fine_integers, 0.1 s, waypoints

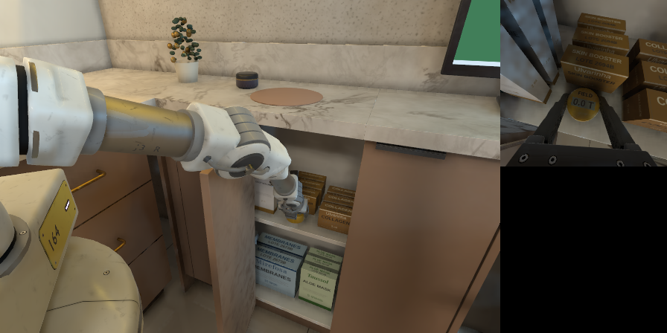R 609 434 505, 39 54 -74, 81 -59 -1, 57. Camera 228 -250 1086, 28 84 -46, 95 -32 -2
60888,43406,50525,-23727,-11965,-9112,5731

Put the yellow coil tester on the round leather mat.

60650,42483,52503,-23779,-12045,-9034,5256
